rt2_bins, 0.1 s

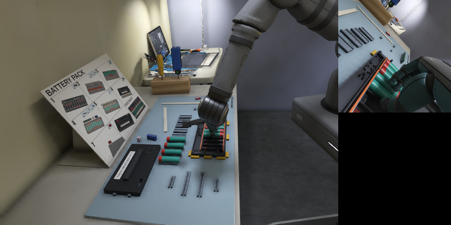R 418 -126 37, -5 -25 -97, -28 -93 25, 24, tips 12 21 104, 17 59 106, 3 56 105. Base. Camera 554 582 481, 0 -89 -45, -99 6 -12

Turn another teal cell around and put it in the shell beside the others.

0 130 128 132 129 128 141 181 128 128 128 128 128 128 128 128 128 128 128 128
